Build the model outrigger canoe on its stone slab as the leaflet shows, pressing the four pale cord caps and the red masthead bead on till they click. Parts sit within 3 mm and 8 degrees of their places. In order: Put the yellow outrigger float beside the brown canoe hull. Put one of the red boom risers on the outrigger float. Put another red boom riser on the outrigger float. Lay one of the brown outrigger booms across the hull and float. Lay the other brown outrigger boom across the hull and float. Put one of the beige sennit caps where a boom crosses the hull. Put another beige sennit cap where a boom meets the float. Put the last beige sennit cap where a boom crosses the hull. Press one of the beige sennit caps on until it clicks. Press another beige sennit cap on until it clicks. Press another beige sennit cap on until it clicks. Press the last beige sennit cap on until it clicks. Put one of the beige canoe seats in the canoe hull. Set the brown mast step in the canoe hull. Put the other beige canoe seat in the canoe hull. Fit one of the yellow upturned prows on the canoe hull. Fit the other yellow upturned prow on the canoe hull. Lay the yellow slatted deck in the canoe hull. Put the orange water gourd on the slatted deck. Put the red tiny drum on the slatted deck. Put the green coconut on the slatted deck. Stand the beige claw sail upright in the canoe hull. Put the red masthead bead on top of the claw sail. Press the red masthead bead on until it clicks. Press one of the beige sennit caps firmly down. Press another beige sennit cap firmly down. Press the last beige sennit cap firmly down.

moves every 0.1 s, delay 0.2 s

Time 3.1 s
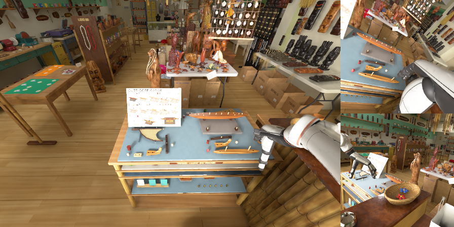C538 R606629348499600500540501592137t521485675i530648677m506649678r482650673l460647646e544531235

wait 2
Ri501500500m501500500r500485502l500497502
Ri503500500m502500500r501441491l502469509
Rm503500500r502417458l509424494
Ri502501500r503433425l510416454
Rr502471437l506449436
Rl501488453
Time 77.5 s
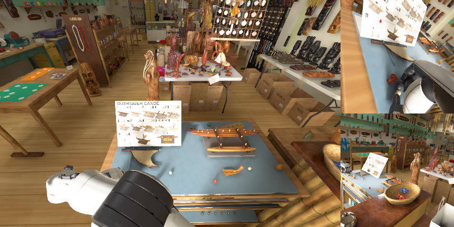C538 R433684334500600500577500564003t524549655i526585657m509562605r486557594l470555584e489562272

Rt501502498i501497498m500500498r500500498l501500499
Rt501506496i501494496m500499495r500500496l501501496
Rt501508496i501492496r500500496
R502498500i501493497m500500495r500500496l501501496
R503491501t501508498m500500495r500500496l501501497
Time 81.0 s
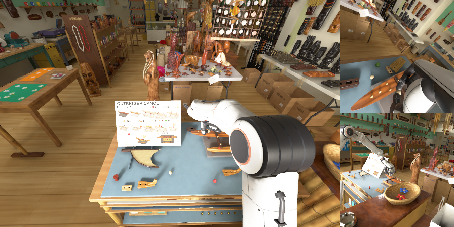C538 R568657407504600502586495551000t524551654i526581656m509564589r486561579l469560572e546546293

R514506507
R505504503
R501501500
Rt501506498i501495498m500501499r499501499
R500499499t501503499i501497500
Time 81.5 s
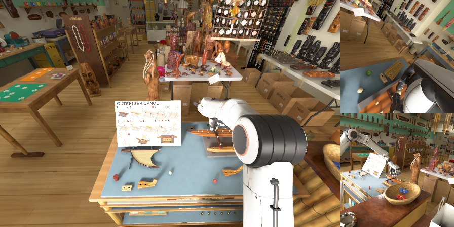C538 R581658414506600502586494550000t524551654i526581656m509564589r486561579l469560572e550550298

Rm500500501r500501500
Rr500500501l501499501
Ri500496498
R500499498
hold
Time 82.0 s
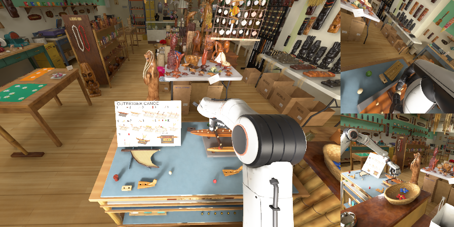C538 R581658414506600503586493550001t525551655i526582657m509564589r486561579l469560572e550550298

hold
hold
R500501499
R500504498
R501507498
R501507499
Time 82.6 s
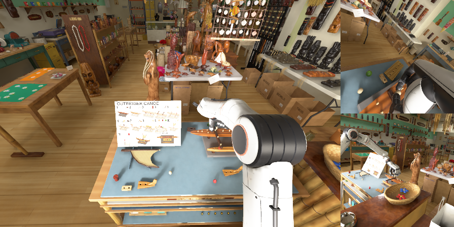C538 R580659414506600503586493550001t525551655i526582657m509564590r486561580l469559573e550550298

R501506499
R500505499
R501503498
hold
Rt500505498i501495498
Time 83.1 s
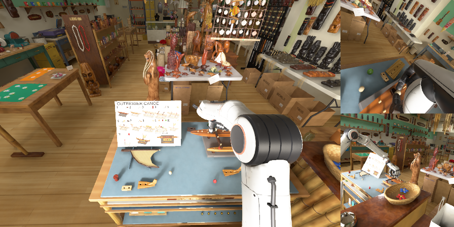C538 R580662414506600503586493550001t525551655i526582657m509564590r486561580l469559573e550551299

Rt500506498r500500499
Rt500505498i501496498
Rt500502499i500499499
R501499499t500499500i500501500r500500501
Rt500498500i499502500r500500501
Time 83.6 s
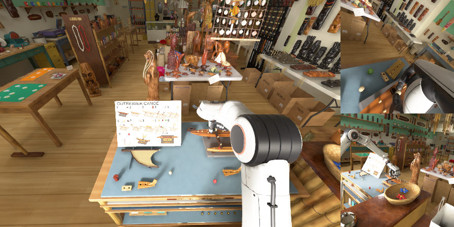C538 R581663414506600503586493550001t525551654i526581656m509564590r486561580l469559573e550551300

R501498498t500498500
Rt500498500i500503500
Rt500494500i499506500m500499502r500499501l500499502
Rt500495500m500499508r500500504l500498505
Rt500498500m500500508r500499506l500499504
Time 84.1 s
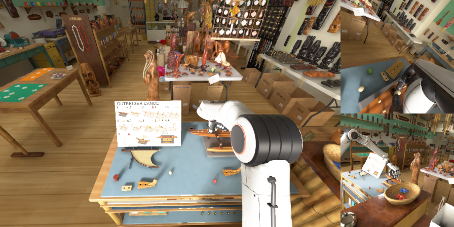C538 R581662413506600503586493550005t525548655i525584656m509564590r486560581l469559573e550551299

R500498499m500500509r500499504l501498508
R500493499m500499507r500499503
R500488499r500500503l501499505
R500481499m500500503r500500503
R501478499r500500503
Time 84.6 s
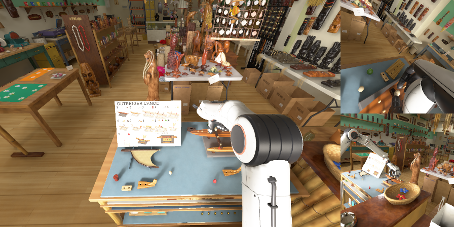C538 R581661414506600503586493550011t525544655i525590656m509562602r486559587l469556582e550551299

R501480499r499500503l500500501
R501488498r499499502
R500494499r500499502
Rm500500501l501500500
Rr500499501
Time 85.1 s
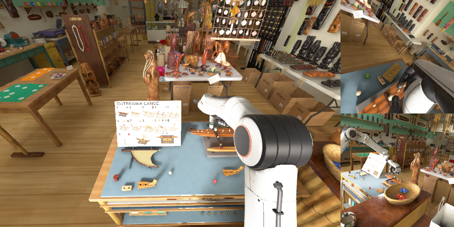C538 R581653414506600503586493550011t525544655i525590656m509562605r485558592l469555585e550548296

hold
B500499500
B504491500
B510478500
B516464500
B519456500
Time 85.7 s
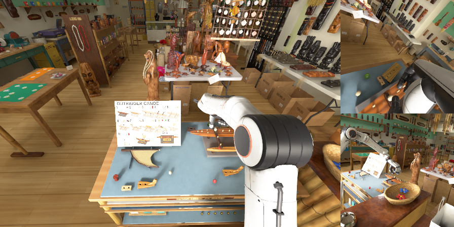C538 R581652414507600503586493550011t525544655i525590656m509562605r486557593l470555585e551548296

B520454500
B517461500
B512474500
B505489500
hold
